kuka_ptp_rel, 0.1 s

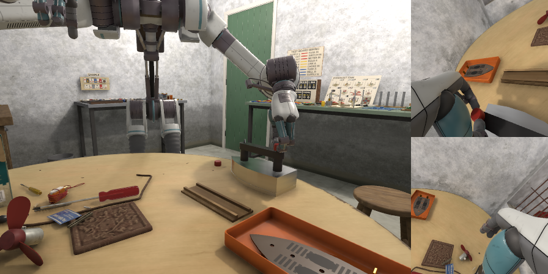R joints 82 58 -52 131 -126 93 -119, 613 -211 422, 0 0 -100, 100 0 0, 119, tips 21 -14 152, 30 130 154, 6 130 155. L joints 33 48 -23 109 41 -63 13, 658 313 115, 0 2 -100, -95 31 1, 9, tips 25 -36 132, 26 -78 135, 8 -54 84. Torso joints 503. Base. Camera 1236 -54 291, -95 25 -21, 25 97 0

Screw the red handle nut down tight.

L: PTP_REL {A1 2.62, A2 1.25, A3 -2.42, A4 -2.52, A5 8.45, A6 0.81, A7 -11.42}
L: GRIP(0.0)
L: SET_middle({middle_x 0.0, middle_y -0.1, middle_z -1.2})
